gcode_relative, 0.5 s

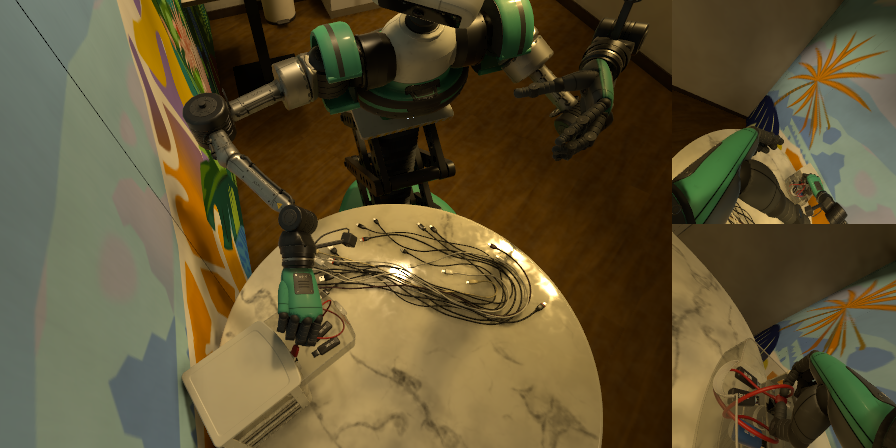R 622 -431 149, 40 -39 -83, 91 8 40, 5, tips 18 27 107, 20 49 108, 7 44 67, -10 42 60, -21 40 54. L 490 25 432, -1 -98 -21, -100 0 5, 96, tips 15 12 123, 21 -106 124, 4 -106 125, -13 -107 122, -28 -104 102. Camera 878 -379 859, -56 9 -82, 26 96 -7

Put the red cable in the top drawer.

T1 G91 G1 X-0.5 Y-4.5 Z-8.1 A-0.1 B0.9 C-0.1 S0.0
